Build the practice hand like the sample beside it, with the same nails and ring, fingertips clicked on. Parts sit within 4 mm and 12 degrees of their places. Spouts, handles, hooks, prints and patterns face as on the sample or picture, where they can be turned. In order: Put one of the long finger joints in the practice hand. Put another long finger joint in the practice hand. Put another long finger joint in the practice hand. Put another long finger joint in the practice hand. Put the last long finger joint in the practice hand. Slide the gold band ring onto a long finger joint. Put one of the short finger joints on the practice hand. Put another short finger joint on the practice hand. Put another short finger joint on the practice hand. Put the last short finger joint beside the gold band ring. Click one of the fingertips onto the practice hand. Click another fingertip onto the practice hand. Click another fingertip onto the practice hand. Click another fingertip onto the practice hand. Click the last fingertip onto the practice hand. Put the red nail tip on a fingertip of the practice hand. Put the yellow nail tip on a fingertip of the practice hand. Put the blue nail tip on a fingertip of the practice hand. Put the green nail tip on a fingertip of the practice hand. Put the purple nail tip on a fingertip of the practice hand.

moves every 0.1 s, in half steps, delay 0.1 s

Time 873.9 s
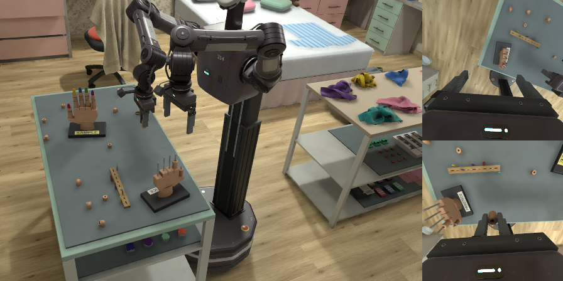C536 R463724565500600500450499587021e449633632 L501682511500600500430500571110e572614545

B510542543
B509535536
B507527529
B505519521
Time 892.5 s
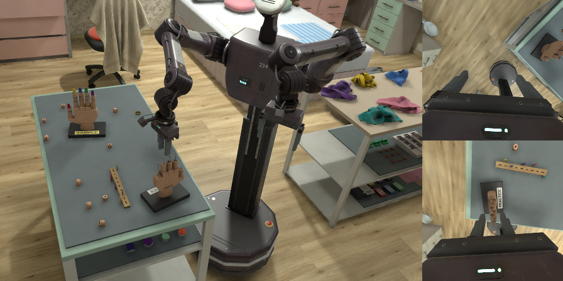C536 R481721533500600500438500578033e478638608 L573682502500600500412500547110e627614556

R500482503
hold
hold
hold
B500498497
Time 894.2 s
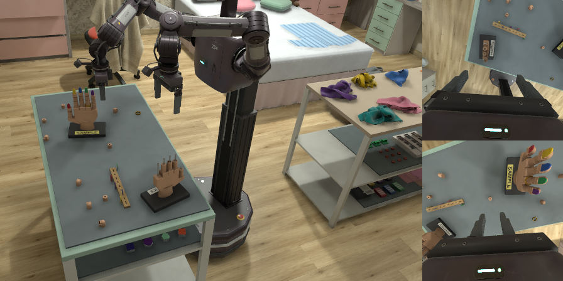C536 R400719623500600500479500598033e431636697 L469682555500600500442500581110e538614582

B498454442
B498461451
B499470461
B500479473
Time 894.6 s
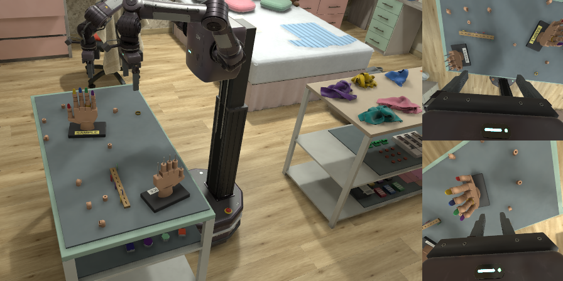C536 R382719666500600499496501600033e425636729 L438682587501600499457501590110e513614599

B500489485
hold
hold
hold
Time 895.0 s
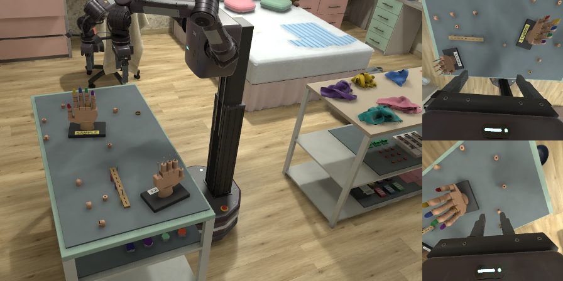C536 R379719675500600500500500600033e425636734 L432682594500600500460500592110e509614602

R502498504
hold
hold
hold
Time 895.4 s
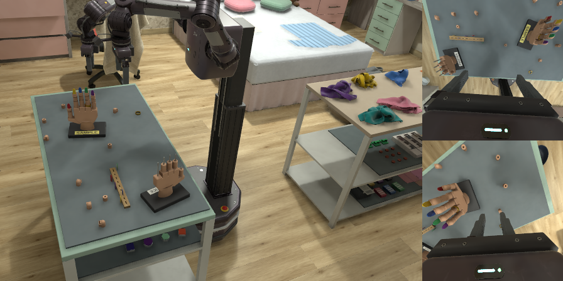C536 R380719674500600500500500600033e425636734 L433682593500600500460500592110e509614602

hold
hold
hold
R495536514
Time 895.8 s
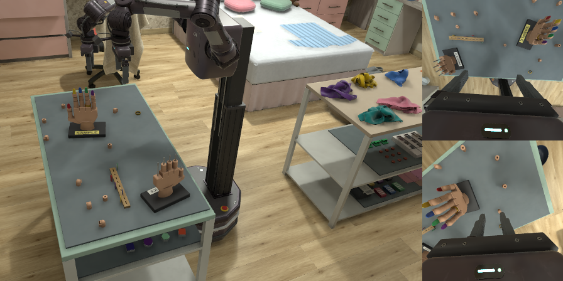C536 R379719674500600500500500600033e425636734 L433682593500600500460500592110e509614602

R486578528500500500505
R478604537
R475614537
R475616537
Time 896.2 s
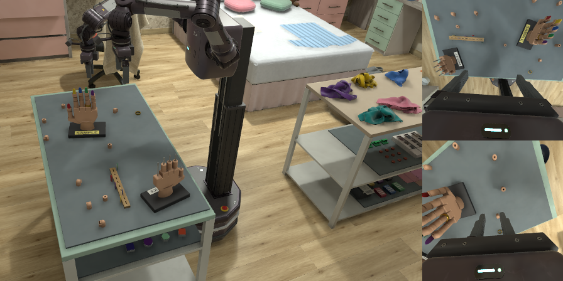C536 R376737680500600500500500600033e420647737 L433682593500600500460500592110e508614602

R478614537e478582507
R481608537e482588503
R481600534e489576498
R486578525
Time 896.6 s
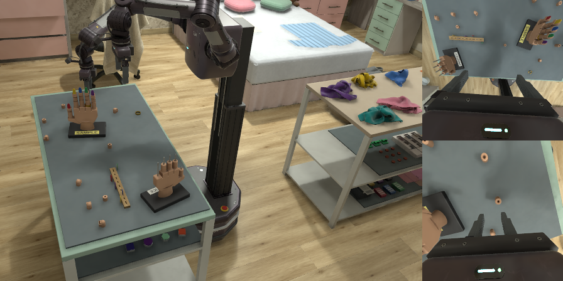C536 R370762688501600500500500600038e416664739 L433682593500600500460500592110e509614602

R494554516
R499526507
hold
hold
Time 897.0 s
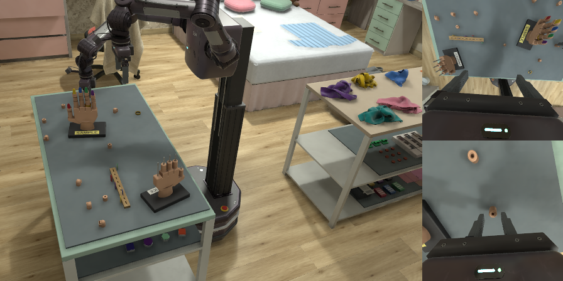C536 R368772691500600500500500600038e416668739 L432682593500600500460500592110e509614602

hold
hold
hold
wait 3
R503516503
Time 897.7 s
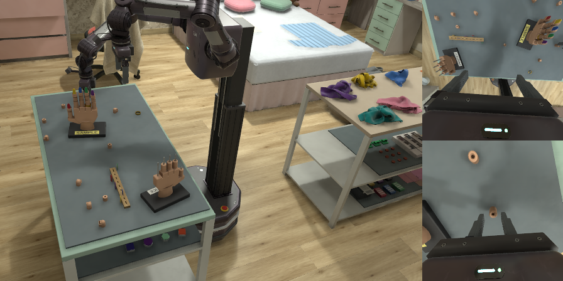C536 R368772690500600500500500600038e416668739 L433682593500600500460500592110e509614602

R503534503e502536486
R503536503e502540486
R503526503500500500462
R501512501
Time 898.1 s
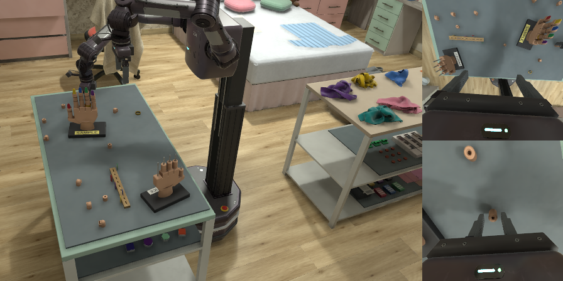C536 R368779691500600500500500600038e416674738 L432682593500600500460500592110e509614602

R504502501
R504498501
hold
hold
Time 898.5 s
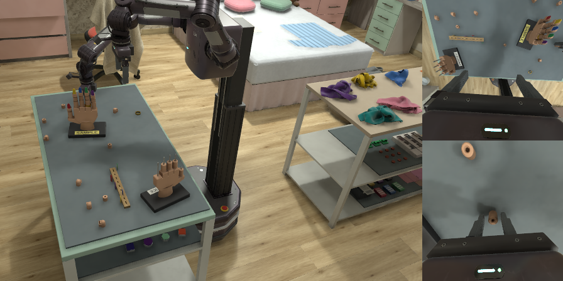C536 R368780691500600500500500600022e416674737 L433682593500600500460500592110e509614602

hold
hold
R504494501
R511464494500496500500
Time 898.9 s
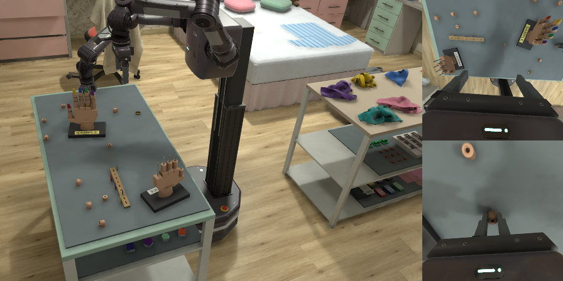C536 R368779690500600500500500600020e416674737 L433682593500600500460500592110e509614602

R523432483500490500500
R546412466500482500500
R564402452500474500500
R570398445500470500500
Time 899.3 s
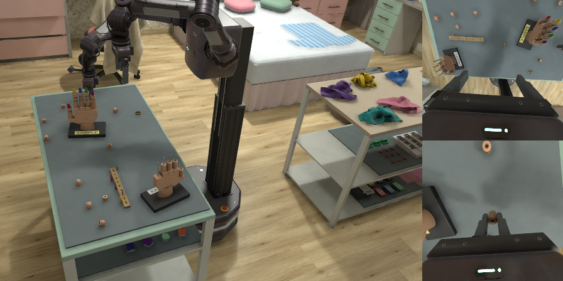C536 R377762683500600500486500599020e416663741 L433682593500600500460500592110e509614602

R570400445501470499500
R569400443501470499500
R567402442500468500500e522432466
R565406448500470500500e529426461
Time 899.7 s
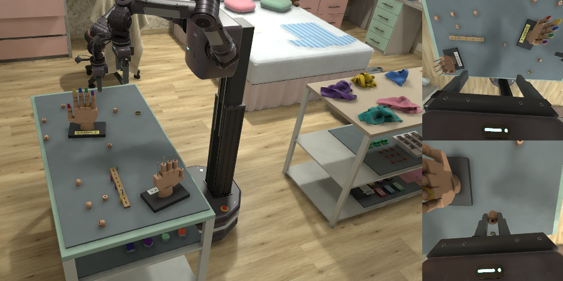C536 R392740670499600500463500593020e420649737 L432682593500600500460500592110e508614602

R561412452500474500500e536426460
R549432463500480497500e531446466
R534452477500486497500
R516476491
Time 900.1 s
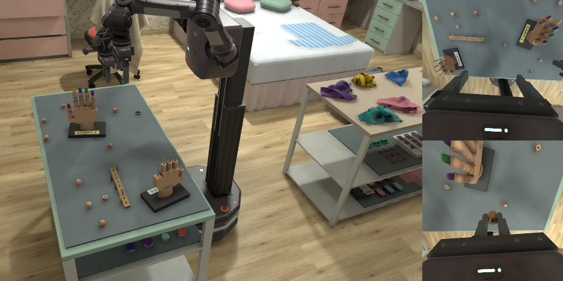C536 R402724662500600500449500586020e426636731 L433682593500600500460500592110e508614602

R504494498500498500500
hold
hold
hold
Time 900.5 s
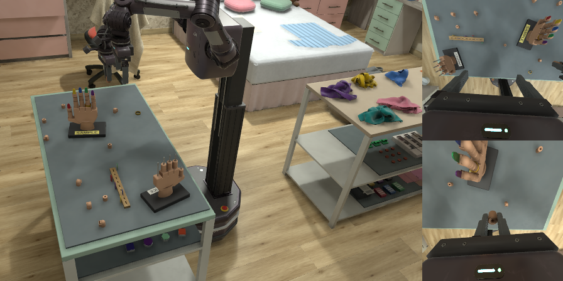C536 R403724661500600500448500585020e426636731 L432682593500600500460500592110e508614602

hold
B500501500
B500506501
B499512502
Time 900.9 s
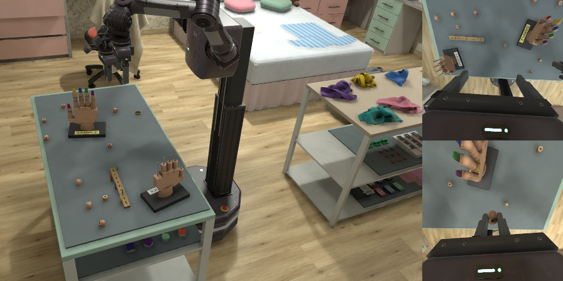C536 R403723661500600500448500585020e426636730 L433682593500600500460500592110e509614601

B499519502
B499525503
B498531505
B498536506
